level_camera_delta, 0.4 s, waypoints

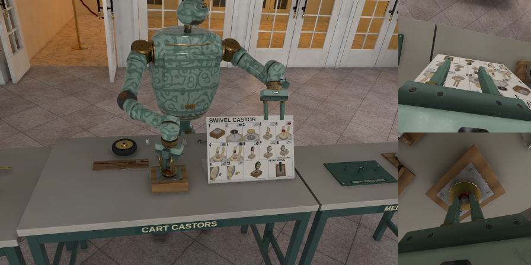R -86 811 1073, -1 100 2, 95 2 -31, 21. L 364 601 1190, 5 87 -50, -99 0 -11, 60. Base. Camera 902, 3 50 86, 100 -6 0

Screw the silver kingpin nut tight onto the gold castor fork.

R500499499500499500490 L500500499 B500500500
